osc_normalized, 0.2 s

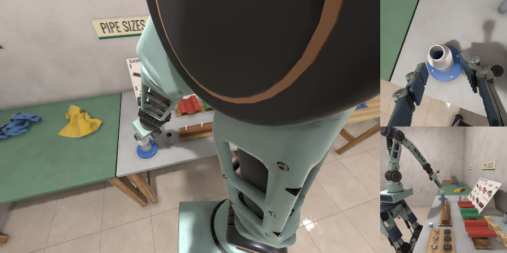R 377 320 178, 38 36 -85, 69 -73 0, 57. Base. Camera -4 133 692, 63 -1 -78, -2 -100 0

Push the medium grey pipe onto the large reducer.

[0.041, -0.217, -0.065, -0.025, 0.033, -0.066, 0.18, 0.000, 0.000, 0.000]
